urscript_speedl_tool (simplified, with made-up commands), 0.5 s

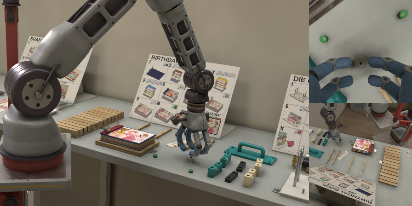R 157 527 1302, 0 100 0, -52 0 86, 27, tips 18 -22 130, 18 21 130, -18 21 130, -18 -21 130. Base. Camera 557, 2 27 96, 100 -6 0

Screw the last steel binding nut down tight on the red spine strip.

speedl(in_tool([0.003, 0.001, 0.060, 0.01, 0.00, -0.28]), a=5)
rq_move(203)
set_thumb([0.000, -0.004, 0.002])
set_index([0.000, 0.009, 0.005])
set_middle([0.000, 0.009, 0.005])
set_ring([0.000, -0.009, 0.005])
set_base([0.000, 0.000, 0.000])
